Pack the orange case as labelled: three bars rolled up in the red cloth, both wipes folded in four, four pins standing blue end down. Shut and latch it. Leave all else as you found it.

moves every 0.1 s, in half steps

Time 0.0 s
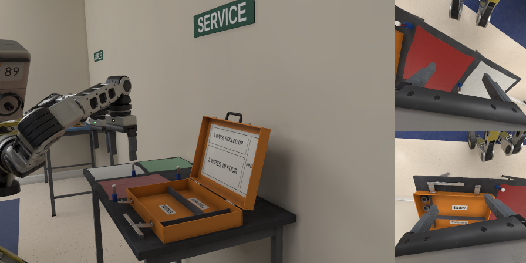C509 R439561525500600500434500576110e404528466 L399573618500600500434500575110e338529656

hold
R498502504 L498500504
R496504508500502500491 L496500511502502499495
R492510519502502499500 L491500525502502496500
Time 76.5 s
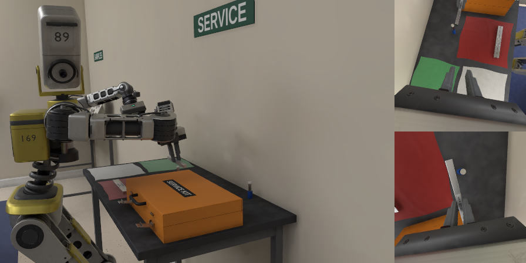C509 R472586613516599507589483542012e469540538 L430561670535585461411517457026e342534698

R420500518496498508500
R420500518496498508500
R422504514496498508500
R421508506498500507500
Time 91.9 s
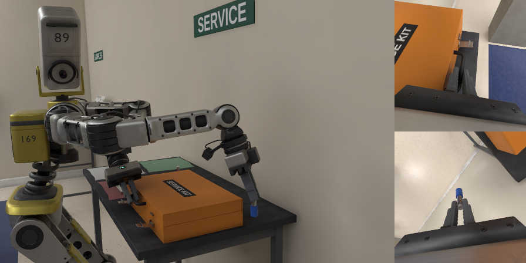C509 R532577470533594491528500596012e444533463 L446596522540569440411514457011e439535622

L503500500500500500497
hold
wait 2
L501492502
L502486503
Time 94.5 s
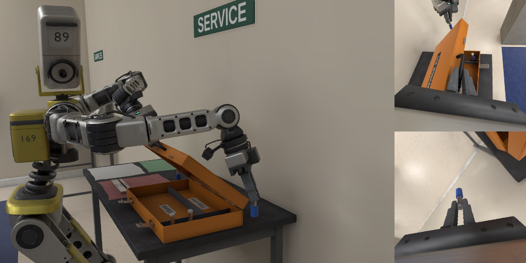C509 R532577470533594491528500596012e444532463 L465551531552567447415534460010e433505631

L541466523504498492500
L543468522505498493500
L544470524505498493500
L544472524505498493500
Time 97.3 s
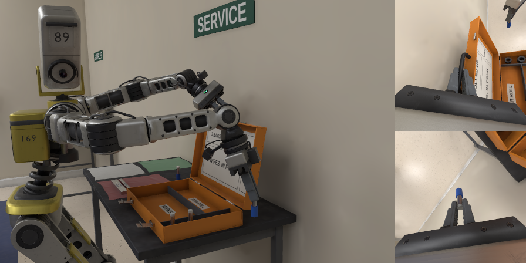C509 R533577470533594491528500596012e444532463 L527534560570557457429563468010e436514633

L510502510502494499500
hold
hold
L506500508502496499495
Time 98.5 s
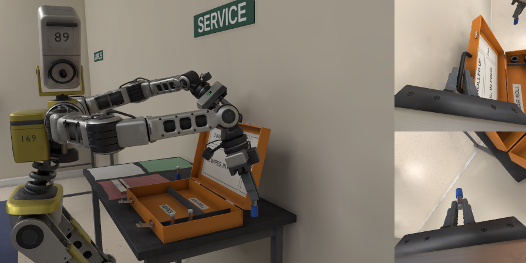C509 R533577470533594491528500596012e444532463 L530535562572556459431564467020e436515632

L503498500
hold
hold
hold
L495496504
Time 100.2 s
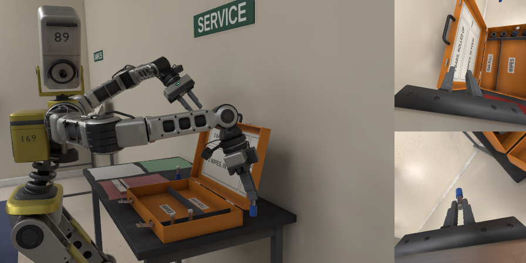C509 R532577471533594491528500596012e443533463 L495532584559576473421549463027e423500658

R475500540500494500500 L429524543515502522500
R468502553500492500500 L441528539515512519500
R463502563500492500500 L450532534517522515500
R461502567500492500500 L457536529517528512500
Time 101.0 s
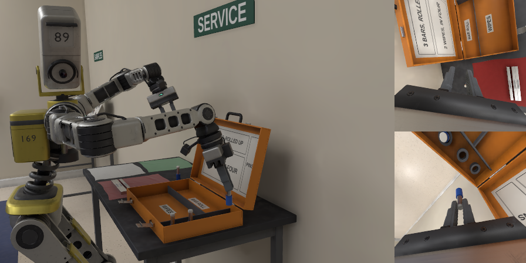C509 R518579496534594494517500599012e439533460 L473546598536591480407536500027e417504671

R490518564500498500500e521498514 L464536529517528509500
R495524555e522498515 L464536529517528512500
R499528544500498500500e521504514 L464536529517530512500
R501532527e514508512 L463538527519530511500
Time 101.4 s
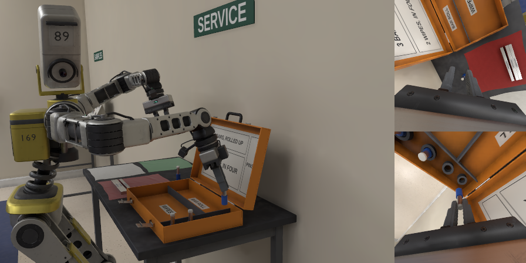C509 R516584508534594494516500599012e444534463 L465554604524596485407527525027e416507674

R503532513e508506507 L463536527517530509500
R502532506 L461536528517530509500
R501528504 L461536528519530511500
R500518503 L463536527517528512500
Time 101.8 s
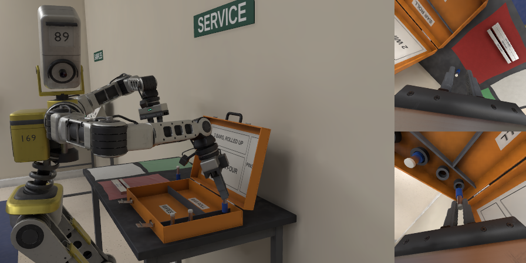C509 R517590510534594494516500599012e445535464 L457562610515599494414516548027e414509677

R501510502 L463536527516528510500e493506508
L464538529515530509500e492506509
L468536528515532509500
L474536525509532508500
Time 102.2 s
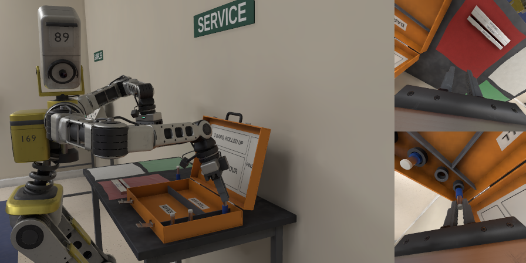C509 R517592510534594495516500599012e445536465 L449570616508600503426504568027e413511679

L481536521505532506500
L485536520502534506500
L489536519499536506500
L491536517497536505500
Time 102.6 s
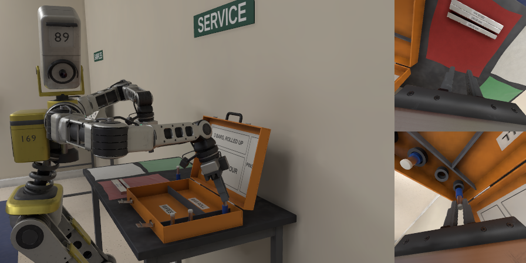C509 R517592510534594495516500599012e445536465 L446578621504600503446499584027e411516683

L492536516497534505500
L494532515497530505500
L494526512498524504500
L496518511500516503500
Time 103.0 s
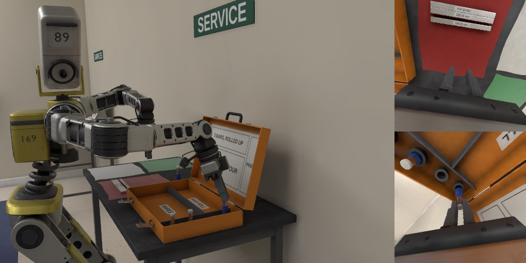C509 R517592510534594495516500599012e445536464 L444584624501600500467500594027e408522686

L497510505498510501500
L500504503
L500500500500502500500
L500500500
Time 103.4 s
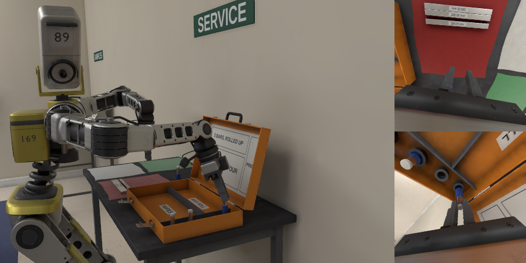C509 R517592510534594495516500599012e445536464 L444586625500600500471500596027e408523687

hold
hold
R497502500
R497506500
R497508500
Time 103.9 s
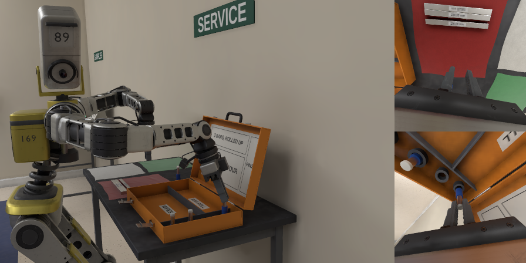C509 R516592510534594495516500599012e445536464 L444586625500600500471500596027e408523687

R498510501
R498510501
R498512501
R500512500
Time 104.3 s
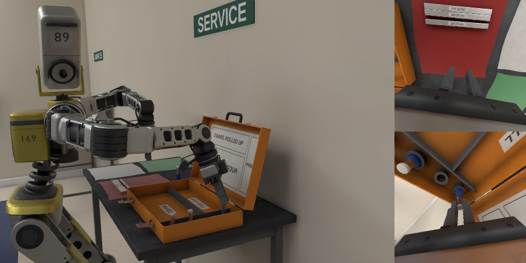C509 R516595510534594494516500599012e445536464 L444586625500600500471500596027e408523687

R500512500
R500512500
R498512501
R498510501
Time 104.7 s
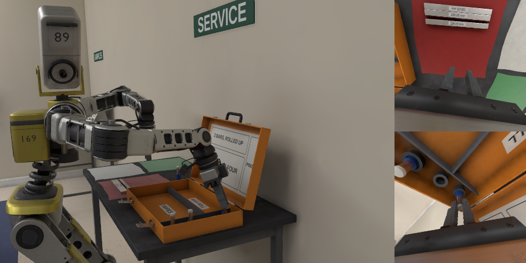C509 R516597510534594494516500599012e445537465 L444586625500600500471500596027e408523687

R500508500
R500508500
hold
hold
R500502500500500500510
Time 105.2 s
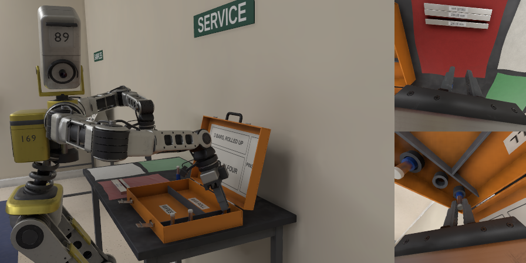C509 R516598510534594494516500599012e445538465 L444586625500600500471500596027e408523687

R500502500500500500508
hold
hold
R500498500500500500508
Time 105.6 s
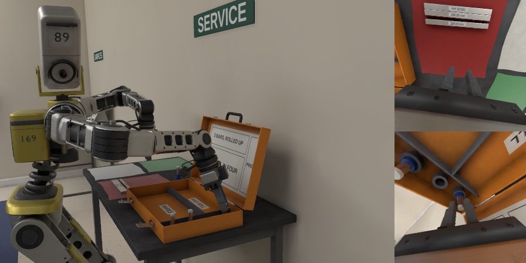C509 R516599510534594494516500599020e445538465 L444586625500600500471500596027e408523687

hold
hold
R500500500
R499498498
R497490500
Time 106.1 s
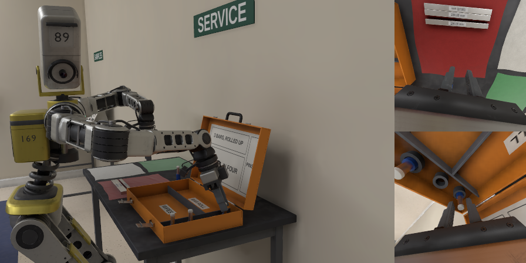C509 R516598510534594494516500599028e445538465 L444586625500600500471500596027e408523687

R494478502
R488464504501500502500
R480454511500498503500
R469454525499494506500
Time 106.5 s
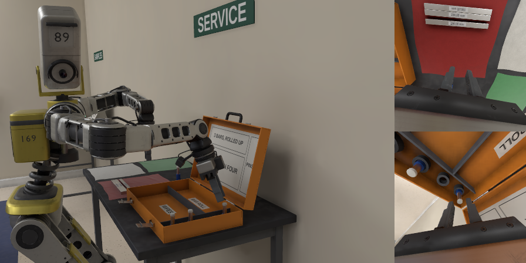C509 R513590512533594495515500599028e444536464 L444586625500600500471500596027e408523687

R460460539501492507500
R453476553500490510500
R447486562500486513500
R444492567501484514500e523490520
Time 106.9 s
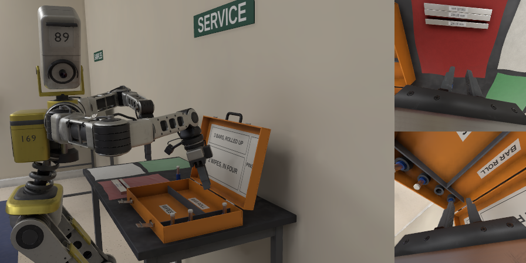C509 R502585524526597498505501600028e446534465 L444586625500600500471500596027e408523687

R441492570501486514500
R441492570500486513500
R442494569500486513500
R442494569500486513500
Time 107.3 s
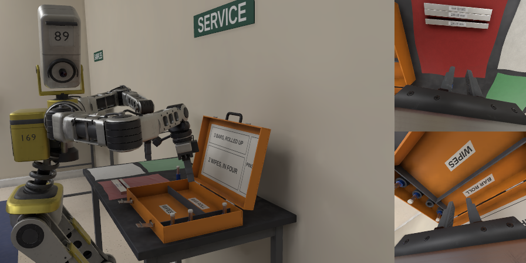C509 R489583539516599500495501600028e452533471 L444586625500600500471500596027e408522687

R442494569500486513500
R445496569500486513500e533492545 Le498500501
R445498572501486512500
R446502573500488510500
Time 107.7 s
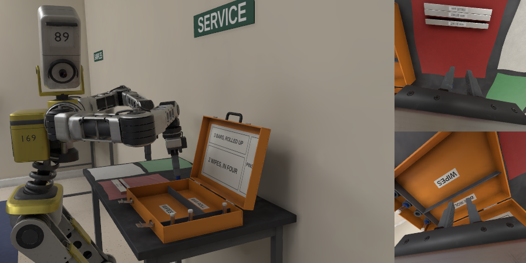C509 R477583554508600501484500599028e459532481 L444586625500600500471500596027e408522687

R447506575498490507500
R449508574499490506500
R449508571499490506500
R450508572499490506500
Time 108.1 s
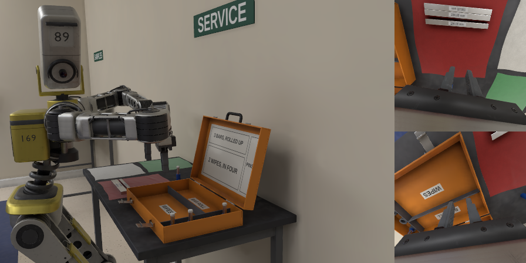C509 R466584570504600500477501597028e466533496 L444586625500600500471500596027e408522687

R452508571499492506500
R457508562501492504500e515500564
R464506549501494504500e508494552
R478504533500496503500e506498536
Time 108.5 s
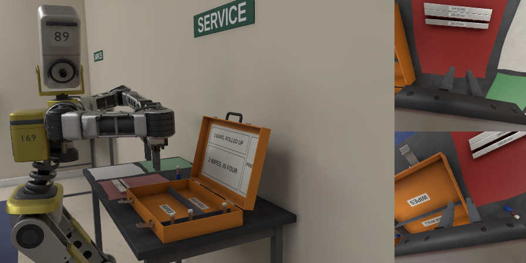C509 R457586582500600500472500596028e470533510 L444586625500600500471500596027e408522687

R486502518
R493500508501498502500
hold
hold
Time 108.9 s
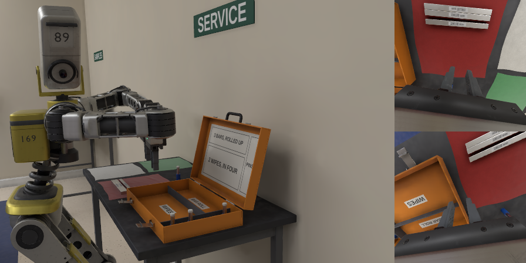C509 R456586584500600500471500596028e470533513 L444586625500600500471500596027e408522687

B498500501
B489500507
B474500515
B459499524
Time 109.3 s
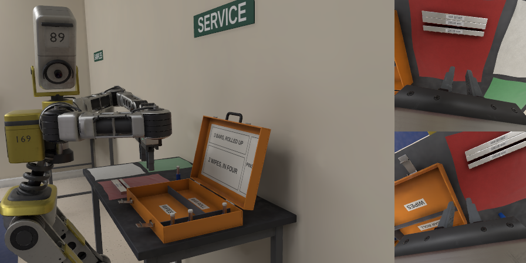C509 R449586585499600500468500595028e467533514 L436586625500600500469500595027e401522686

B449498530
B444498533
B446499532
L498500501 B453499528
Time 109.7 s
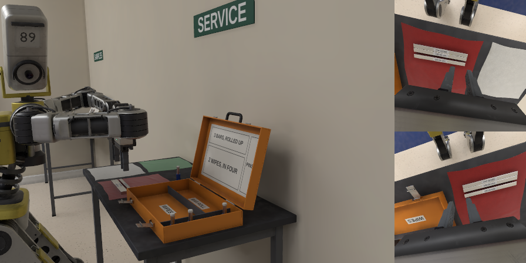C509 R424586584500600500459500591028e450533516 L407586623500600500460500591027e368522681

R501500502 B464499521
B480499512
L504502499
R506502501 L506502501
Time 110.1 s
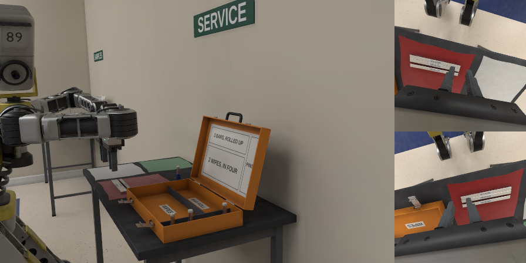C509 R417586584500600500456500590028e442533516 L399586622500600500457500590027e353522678

R503502500500500500500
hold
hold
hold
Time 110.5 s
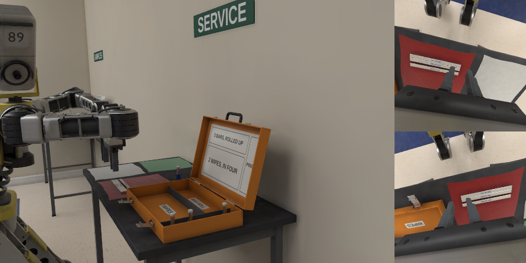C509 R418586584500600500457500590028e443533516 L399586622500600500457500590027e354522678

R500508500 L500508500
R500520500 L500520500
R500538500 L499538498
R498554501 L499554498
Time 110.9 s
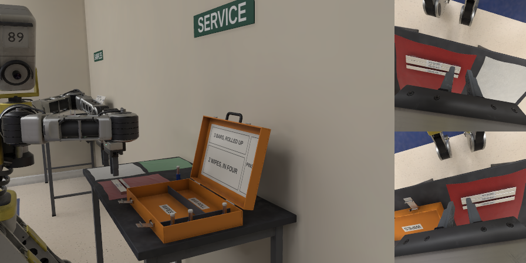C509 R417592584500600500456500590028e443535516 L399592622500600500457500590027e355525678

R498564501 L499564498
R500568500 L499570498
R501564502 L500564500
R502552503 L501552502
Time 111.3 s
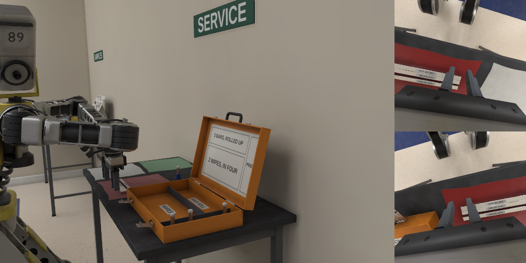C509 R417606584500600500457500590028e442543517 L399606622500600500457500590027e356532677

R505536503 L505534503
R508520504 L508520504
R508510504 L511508504
R509504505 L508504504
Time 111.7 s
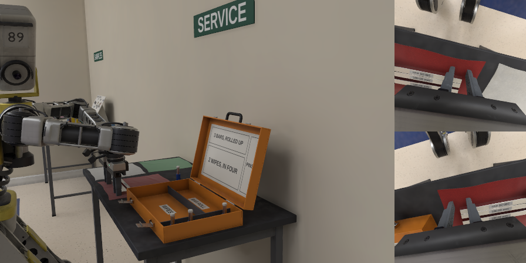C509 R419610585500600500456500590028e442545517 L401610623500600500457500590027e357535677

R509500505 L508500504
R509498505 L511500504
R509498505 L511500504
R508500504 L507500502
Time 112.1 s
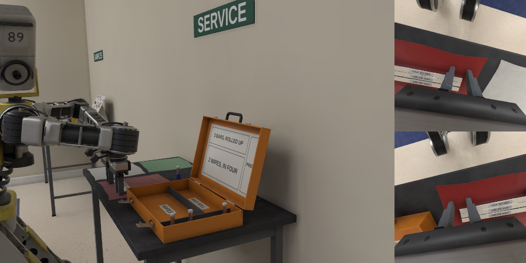C509 R421610586500600500456500590028e442545517 L403610624500600500457500590027e358535677

L504500502
hold
R498500497 L497500500
R492500496 L492500496
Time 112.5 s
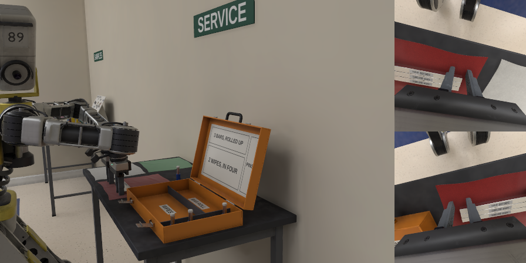C509 R421610586500600500456500590028e442545517 L403610624500600500457500590027e358535677

R483500491 L483500491e498494501
R473502488 L476500489e497492502
R470502485 L473500488
R470500485 L473500488
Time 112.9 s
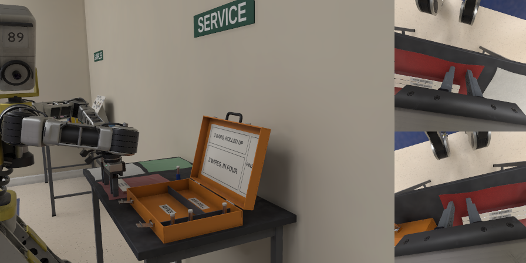C509 R415610583500600500456500590028e442546517 L398610621500600500457500590027e357534677

R479500489 L480500491
R488500494 L488502494
R495500497
L497500500
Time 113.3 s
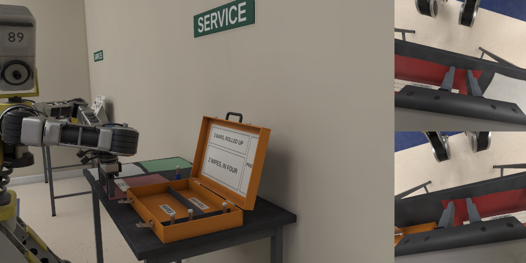C509 R413610582500600500457500590028e442546516 L395610620500600500457500590027e356534677

hold
hold
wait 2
R501500502 L503500500
hold
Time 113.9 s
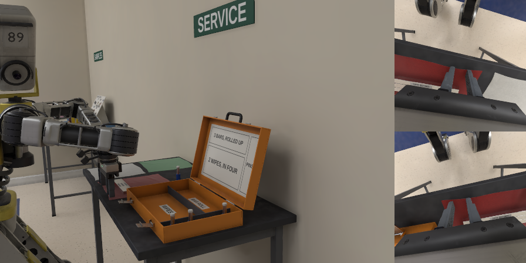C509 R413610582500600500457500590028e442546516 L395610620500600500457500590027e356534677

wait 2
R500502500 L500502500
R500504500 L500504500
R500506500 L500506500
R500506500 L500508500
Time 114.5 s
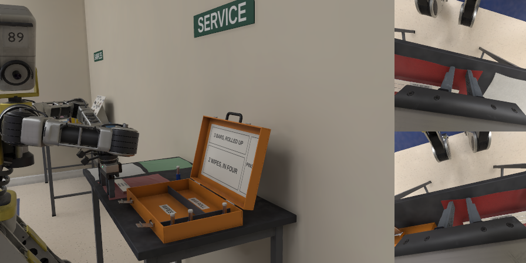C509 R413611582500600500456500590028e442547516 L395611620500600500457500590027e357535677

R500506500 L500510500
hold
R500508500 L500508500
hold
R500506500500500500495 L500506500500500500497
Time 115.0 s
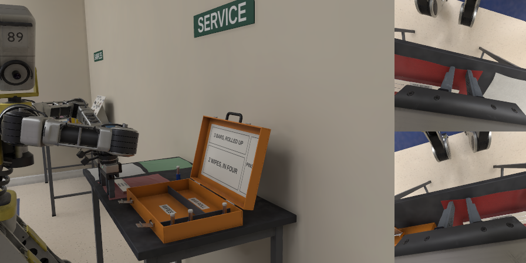C509 R413611582500600500456500590028e442547516 L396611620500600500457500590027e357535677

R498506501 L500506497
R500506503500500500496 L500506497498500501496
R500504503 L500506497
R500506503500500500496 L500506497500498500496
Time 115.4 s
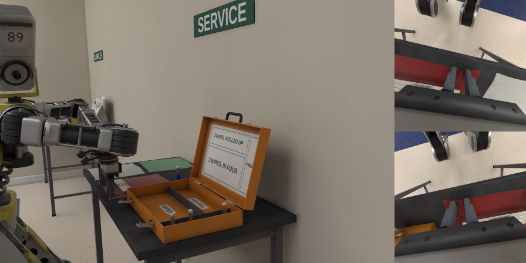C509 R413611582500600500456500590020e442547517 L396611620500600500457500590020e357535677

R498506504
R497506502500500500496 L500508497500500500496
R497506502 L502508496
R498506501498500501497 L501508494500500503497
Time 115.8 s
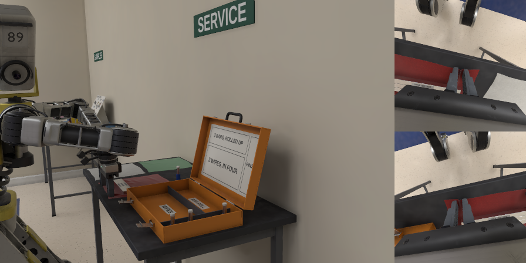C509 R412611583501600500457500590012e442547518 L396611619501600500456500590012e358535677

R498506504
R498508504500500500497 L500506497498500501497
L500508497
R498506501 L500508497500500500500
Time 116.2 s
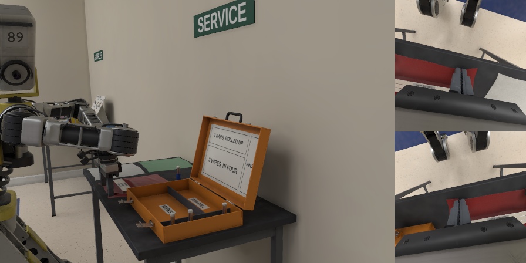C509 R412611584501600500457500590002e441547518 L396611618500600500456500590002e358535676

R497506502 L500508497
L500508497
hold
hold
hold
